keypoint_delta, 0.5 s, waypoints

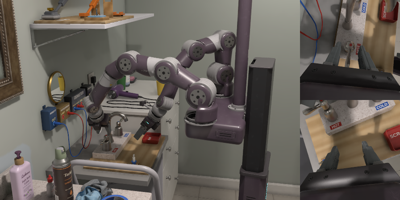R -55 650 1585, -53 80 26, 42 -1 91, 62. L -235 628 1578, 13 80 59, 98 0 -22, 46. Base. Camera 782, 0 29 96, 100 1 0

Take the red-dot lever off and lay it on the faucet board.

R500500500 L509534522500500500500499501 B500500500
